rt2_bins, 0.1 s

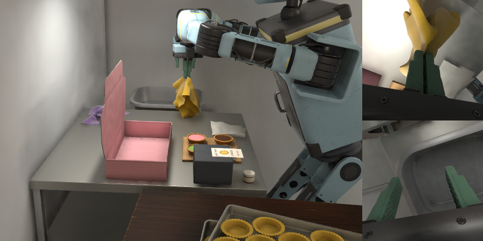R 453 -337 179, 0 14 -99, 99 -10 -1, 60. L 446 -132 185, 0 0 -100, -97 -24 0, 2. Base. Camera 460 1451 580, 0 -94 -35, -100 -1 3

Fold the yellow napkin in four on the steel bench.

0 128 128 123 142 128 128 115 128 128 128 128 128 128 254 128 128 128
